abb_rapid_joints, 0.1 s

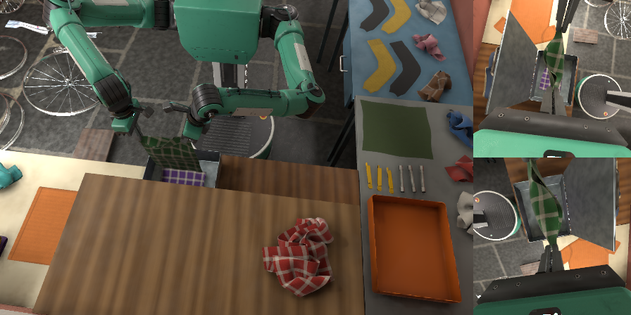R joints 128 32 -119 85 -57 80 -46, 648 -180 369, 7 10 -99, 100 -1 7, 3. L joints 93 17 -64 79 96 -93 -26, 645 -24 384, 6 -42 -91, -100 0 -7, 3. Torso joints 576. Base. Camera 1160 219 1277, -46 -7 -88, -13 99 -1
T_ROB_R: MoveAbsJ [128.4,31.8,-119.1,85.2,-56.6,79.9,-45.7], vmax, fine, tool0;
T_ROB_R: g_MoveTo 2.7;
T_ROB_L: MoveAbsJ [93.2,16.6,-63.8,79.1,95.6,-93.2,-26.2], vmax, fine, tool0;
T_ROB_L: g_MoveTo 2.7;
Set_torso [576.4];
Set_base [0.0,0.0,0.0];

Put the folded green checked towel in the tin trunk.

T_ROB_R: MoveAbsJ [127.9,31.1,-119.7,85.8,-61.8,74.5,-44.0], vmax, fine, tool0;
T_ROB_R: g_MoveTo 1.5;
T_ROB_L: MoveAbsJ [92.2,17.7,-64.4,79.9,90.6,-88.9,-29.6], vmax, fine, tool0;
Set_base [0.0,0.1,0.0];
